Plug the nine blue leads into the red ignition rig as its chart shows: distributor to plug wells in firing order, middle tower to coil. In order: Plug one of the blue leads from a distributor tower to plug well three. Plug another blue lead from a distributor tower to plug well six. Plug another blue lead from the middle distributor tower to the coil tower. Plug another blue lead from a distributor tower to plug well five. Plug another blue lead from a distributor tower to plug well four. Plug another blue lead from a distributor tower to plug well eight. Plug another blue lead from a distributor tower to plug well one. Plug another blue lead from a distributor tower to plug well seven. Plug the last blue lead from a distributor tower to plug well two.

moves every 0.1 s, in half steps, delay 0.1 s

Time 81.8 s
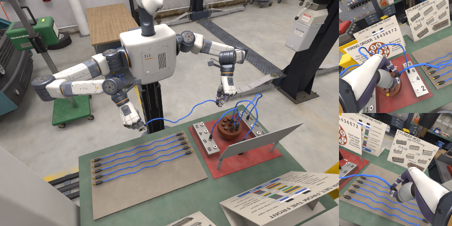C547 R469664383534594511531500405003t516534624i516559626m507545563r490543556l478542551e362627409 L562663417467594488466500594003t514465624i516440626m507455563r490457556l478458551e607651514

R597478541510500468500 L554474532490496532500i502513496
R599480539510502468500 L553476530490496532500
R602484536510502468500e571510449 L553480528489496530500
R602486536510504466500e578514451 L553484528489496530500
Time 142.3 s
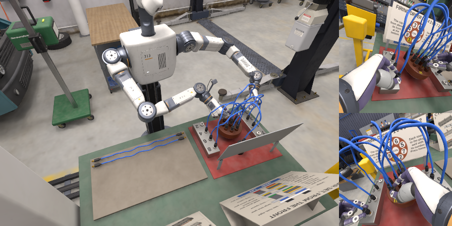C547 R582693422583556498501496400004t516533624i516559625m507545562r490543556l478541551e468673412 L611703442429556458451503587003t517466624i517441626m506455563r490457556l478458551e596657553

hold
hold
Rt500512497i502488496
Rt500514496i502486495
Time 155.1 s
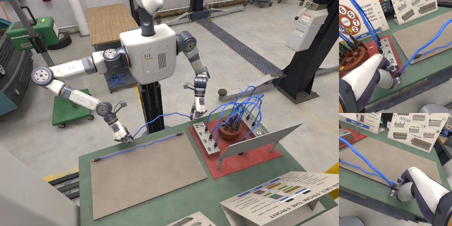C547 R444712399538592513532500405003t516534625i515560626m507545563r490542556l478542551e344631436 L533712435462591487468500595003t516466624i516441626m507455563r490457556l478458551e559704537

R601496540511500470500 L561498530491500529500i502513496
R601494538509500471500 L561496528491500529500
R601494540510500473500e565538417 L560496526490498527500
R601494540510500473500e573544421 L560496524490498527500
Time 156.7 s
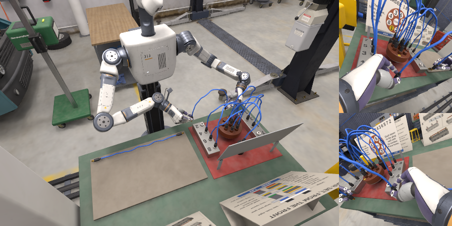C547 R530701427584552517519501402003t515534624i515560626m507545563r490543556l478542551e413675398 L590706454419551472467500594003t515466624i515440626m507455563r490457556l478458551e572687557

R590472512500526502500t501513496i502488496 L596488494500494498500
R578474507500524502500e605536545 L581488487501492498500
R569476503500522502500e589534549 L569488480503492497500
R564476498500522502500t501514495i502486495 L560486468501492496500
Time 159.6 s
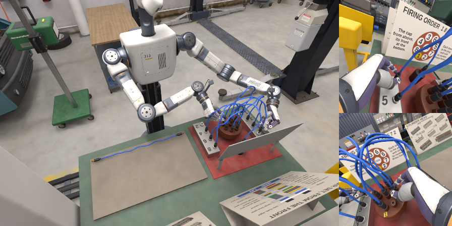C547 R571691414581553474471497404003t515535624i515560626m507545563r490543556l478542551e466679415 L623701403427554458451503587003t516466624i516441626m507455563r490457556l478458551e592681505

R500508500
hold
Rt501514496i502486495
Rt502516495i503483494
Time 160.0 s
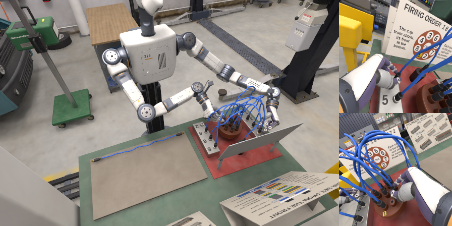C547 R570693414581553474471497404003t516535624i515560626m507545563r490543556l478542551e466679416 L623703403427554458452503587003t516466624i516441626m507455563r490457556l478458551e591681504

Rt502519493i503481492
R502508500t503529487i505472487m500500501r500500501 L500508500t501482494i503518493
R502516500503500503500t505538480i508463479 L500518500500500502500t501480493i503520492
R504522501t505540478i509462477 L499526502503500503500t502478492i504522491
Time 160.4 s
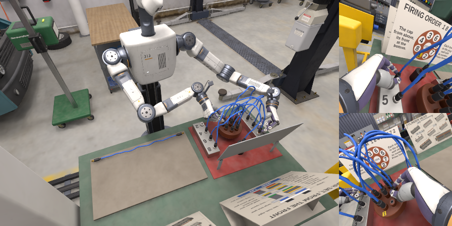C547 R571693414581553474471497404002t516535624i516559626m507545563r490543556l478542551e466679416 L623703403427554458452503587003t516466624i516441626m507455563r490457556l478458551e591681504

R504526501503500503500i508461477r499501500 L497530503t502474489i505526489
R505528503t504539478m500500499e501502506 L497528503t503470487i506529486
R505530505 L497532503t502467484i506533483
R507528504 L497534503t503465482i508537479
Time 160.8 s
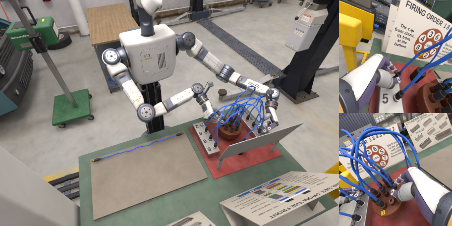C547 R570695414580553474471497404001t518537624i516560626m507545563r490543556l478542551e466680416 L623705404427553457451503587002t517464624i516441626m507455563r490457556l478458551e591682504

R507524504t502537479i508460476r500500499 L497534503t503462479i508540476
R507524502 Lt503462479
hold
R506518500 L498524500
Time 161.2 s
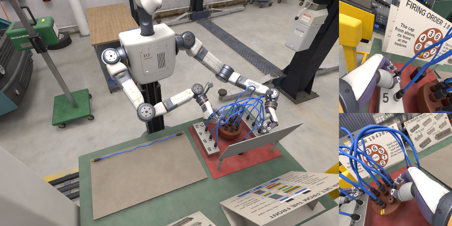C547 R571696414581553473471497404000t518538623i516561626m507545562r490543556l478542551e466680417 L623706404427553457451503587000t517463623i516439626m507455563r490457556l478458551e590682503

R503510497 L500512498
R503504495 L501504496
R503498495 L503498495
R501496496 L503496497
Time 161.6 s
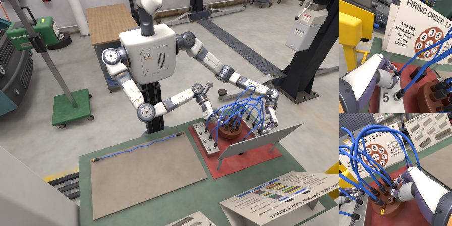C547 R571696414580554474471497404000t517537623i516561626m507545562r490543556l478542551e466680416 L623706404427553458451502587000t517463623i516440626m507455563r490457556l478458551e591682503

R501496496t504537479 L501496498
Lt504469484i507536481m500499499
Lt504470485i507535482
Lt505466482i508538479
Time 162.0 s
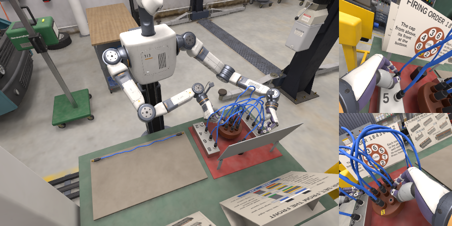C547 R571695414580555475471497404000t516537623i516560626m507545562r490543556l478542551e466680416 L623706403426553459452501587001t516463624i516440626m507455563r490457556l478458551e591682503

Rt504529486i506468484 Lt503472487i506531485
Rt501510497i502488497 Lt501490497i502511497
Rt500499500i500501500 Lt500501500i500499500
Rt500497500i500503500 Lt500503500i499497500
Rt500496499i499505499 Lt500504499i499495499
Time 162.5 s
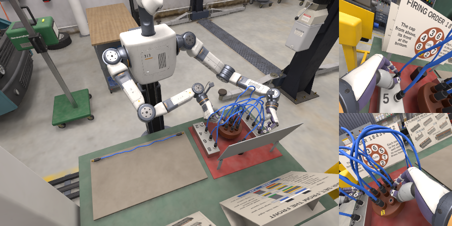C547 R571695414580555475471498404004t516535624i516562626m507545562r490543556l478542551e466680416 L623705403426553458452501587004t515466624i515439626m507454562r490457556l478458551e591681503

Lt500504500m500500502r500502504l500501504
Ri500502500 Li500498499m500501505r500501504l500501503
Rt500499500m500500501r500499501l500500501 Li500501500m500502509r500502507l501502506
R498498500t500499501i500499500m500499505r500498504l500500503 L502500501m500503507l500501503
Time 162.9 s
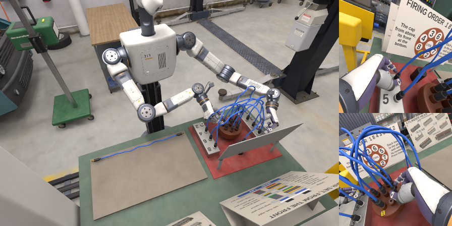C547 R571695413580555475471498404009t516531623i515566626m507545562r490543556l478542551e466680416 L623705403426553458451501587010t515470624i515435625m507455565r490459559l478459554e591681503

R486488503i500498500m500498507r500499503l500499503 L512490507m499501506r500500504
R473476509m500499505r500499506l501498505 L524478514m499500504r500500502l500500502
R470472512m500500503l500499503e488494485 L527476526r500500502
R474474513m500500502l500500503 L524486537r500500502
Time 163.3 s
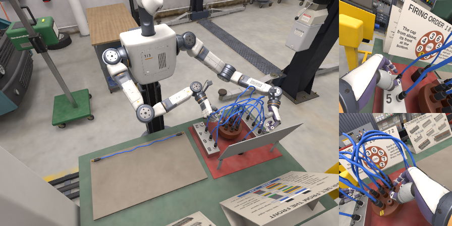C547 R567692414580555475471498404008t515530624i515564626m507543569r490541561l478540555e465680415 L627702405426553458451501587009t515470624i515436626m506457573r490459564l478461557e592680503

R477476514m500500502r500500502l500500502 L523500558m500499501r500500502l501500502
R478478518m500500502r500500502 L524510577
R471478518m500500502r500500502 L518516594500502500500e504502571
R461476516m500500502l501500501 L512518604e500502581
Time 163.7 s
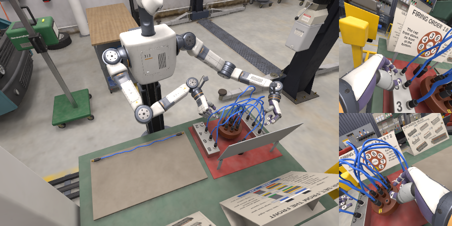C547 R562687418580555475471498404008t515530624i515564626m507543571r490541564l478540558e463679413 L631703418426553458451501587009t515470624i515436625m506456574r490459566l479461559e594679511

R447474510500496502500m499500502r500499501 L503518609500504500500e495500584
R432476501501492504500m499500502r500499501 L490518608501506498500
R416480488502486510500m500501502l500499501e428492454 L471514598506508490500
R404486479506480517500e409484445 L453508584509510485500
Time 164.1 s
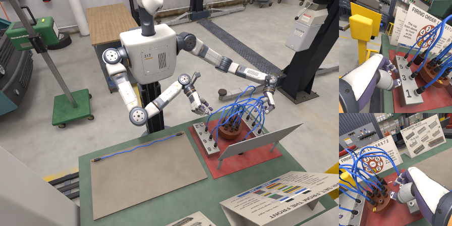C547 R551682419580556478475498403008t515530624i515564626m506543573r490540566l479540559e457679409 L631706440426555461454501589009t515470624i515436625m506456574r490459566l479461560e592679528

R401490470506476523500m500501501e397476446 L440502563512510481500
R404494465505476528500e397470452 L433500544512508476500
R412498463504478532500e403464459 L430498526513506472500
R416502464504480532500e409460466 L429496514513506470500
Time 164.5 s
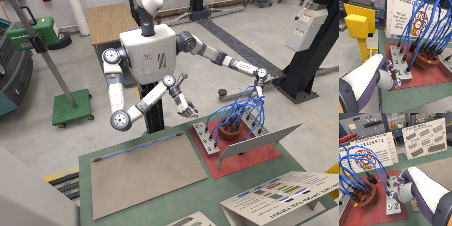C547 R530681414571570493491498400008t515530624i516564626m506544574r490540566l478539560e437675399 L619707452434569470459501591009t515470624i515436625m506456574r490459566l479461560e587677547

R418504461502480532500e406458472 L425494505513506470500
R415508458500480533500e404456479 L419494498513506472500
R412508456500482533500e403452486 L416492493511506472500
R410512455498482533500e399452493 L412492487511506470500
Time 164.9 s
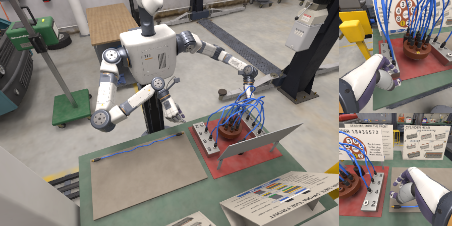C547 R513683406554584502505499400008t515530624i516564626m506544574r490540566l478539560e418667393 L604707453449584479463500593009t515470624i515436625m506456574r490459566l479461560e584673558

R410512453496480534500e399452501 L410492480510506468500
R410516453496480534500e401452509 L407494474513506470500
R410518453496482532500e405454516 L404494471513504470500e526488473
R408520453494482533500 L401492468512502468500e529504453
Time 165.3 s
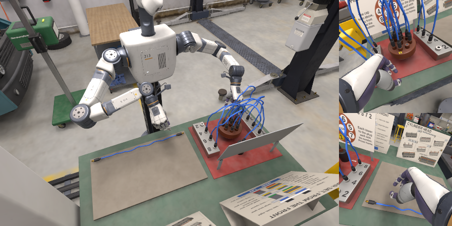C547 R493686397532594506519500402008t515530624i516564626m506544574r490540566l478539560e397657393 L586706449468594489466500594009t515470624i515436625m506456574r490459566l479461560e586668561

R406520454491484531500 L402492465510502468500e529524429
R406522456491486531500 L404494463510500468500e519552404
R406524456491488531500 L405496458510500468500e495584377
R406524456490492532500 L402496455510500468500
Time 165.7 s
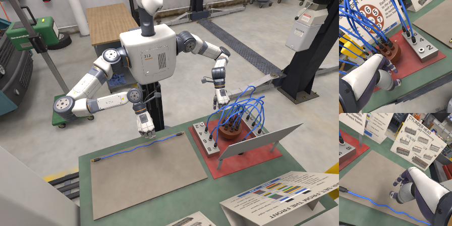C547 R473690387510599503530500405008t515530624i516564626m506544574r490540566l478539560e380649398 L566705443490599497467500594009t515470624i515436625m506456574r490459566l479461560e591672547

R405526458490496534500 L399496452510502468500
R403526461488498534500 L401496451512502466500
R404528463488498534500 L403498451514500465500
R407528468490500532500 L403498451512502466500e439526334
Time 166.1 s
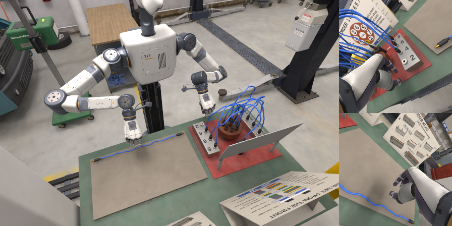C547 R453695379487599495533500406008t515530624i516564626m506544574r490540566l478539560e368644405 L548704433513599504467500594009t515470624i515436625m506456574r490459566l479461560e583691516

R432520478491500523500 L415494460505506478500e503456351
R462510489495500514500 L453498477503504487500e568386377
R482506494498500509500 L493506496506496492500e578370410
R486504495498500507500 L504510501507494496500e543410442
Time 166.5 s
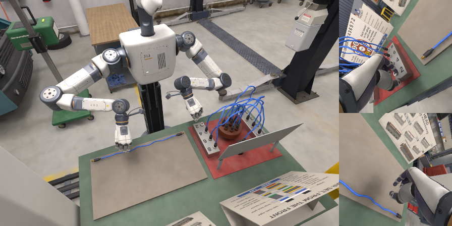C547 R440699374473596491533500406008t515530624i516564626m506544574r490540566l478539560e362642410 L534703426528596507469502595009t515470624i515436625m506456574r490459566l479461560e582685485

R483506496497500505500 L493506498505498497500e511450456
R478506495497500505500 L480502493503500495500e497462455
R478506495498500507500 L479500489503500495500e495454450
R480506493498500507500 L481502488503500495500e493452450
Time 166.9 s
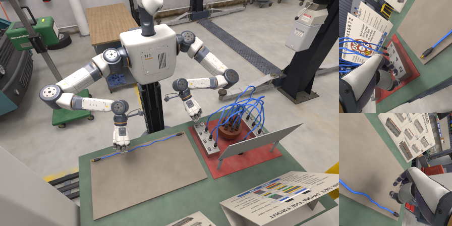C547 R436700373469594489533500406008t515530624i516564626m506544574r490540566l478539560e361642412 L532704425532594510467501594009t515470624i515436625m506456574r490459566l479461560e587671474

R482506494498500507500 L485502489503500495500e490456453
R482506494497500505500 L483500492503500495500e484458454
R459514492496500509500 L464504480504500491500e463442427
R424524486494500516500 L437508464506500484500e426426395
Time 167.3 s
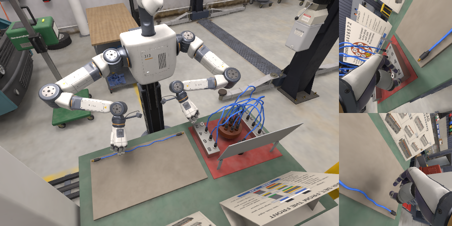C547 R432701372465593487533500406008t515530624i516564626m506544574r490540566l478539560e359641413 L529704423535593512467500594009t515470624i515436625m506456574r490459566l479461560e585662464

R400532487495500520500 L424512453507500480500e402434393
R394532490496500516500 L425514455506500482500e403460418
R403528500496500509500 L439516464504500491500e420480446
R418522509497500505500 L456518472501500496500e441482463
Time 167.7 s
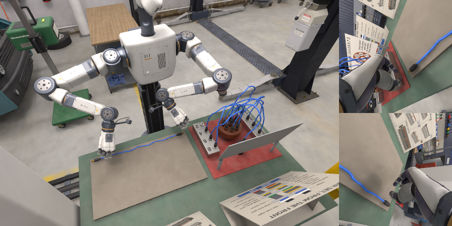C547 R412707369454588484533500406008t515530624i516564626m506544574r490540566l478539560e352637422 L515707415547587516467500594009t515470624i515436625m506456574r490459566l479461560e568650445

R436516514 L472518480e459482475
R450514515 L482518486e473484484
R469510510 L490512492e488492493
R487504505 Le495496497
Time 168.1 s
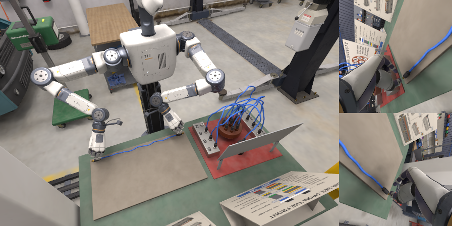C547 R399711372453587484533500406008t515530624i516564626m506544574r490540566l478539560e346631432 L510710411548586516467500594009t515470624i515436625m506456574r490459566l479461560e558646439

hold
hold
hold
hold
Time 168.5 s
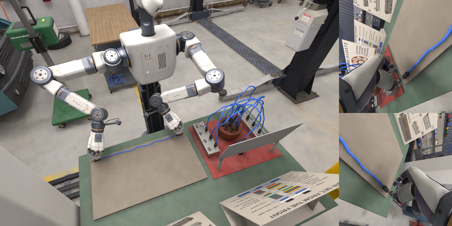C547 R398711372453587484533500406008t515530624i516564626m506544574r490540566l478539560e345630434 L509711411547587516467500594009t515470624i515436625m506456574r490459566l479461560e557646438

Le492472492
Le486444485
Le479432483
Le476440486
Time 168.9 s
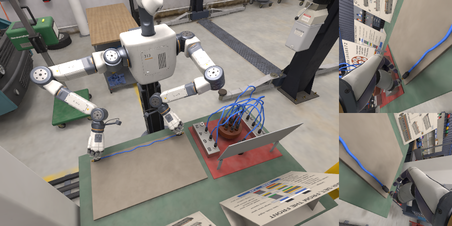C547 R399711372453587484533500406008t515530624i516564626m506544574r490540566l478539560e345630433 L509711411547587516467501594009t515470624i515436625m506456574r490459566l479461560e556640437

Le485458491
hold
L500500500
hold
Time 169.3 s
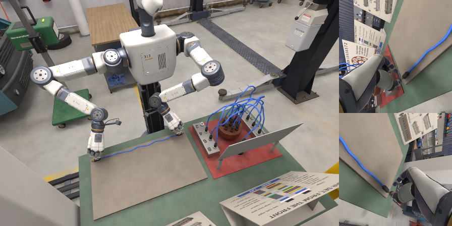C547 R398711372453587484533500406008t515530624i516564626m506544574r490540566l478539560e345630434 L509711411547587516467500594009t515470624i515436625m506456574r490459566l479461560e552632435

hold
hold
R500516500500502500500t500498500i500502500 L498514499t500501500i500499500e505524503
R500530500 L498528499e505544505
R500538500 L500538498502500501500e508554508
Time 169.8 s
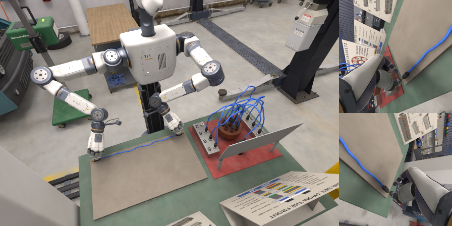C547 R398712372453587484533500406009t515530624i516564626m506544574r490540566l478539560e345630433 L509711410547587516467500595010t515471624i515436625m506456574r490459566l479461560e553633435

R500538500 L500538498i500499500e504546507
R500530500498500500500 L500530500500500500500e501536506
R500522502 L498522500e499528504
Le501518504
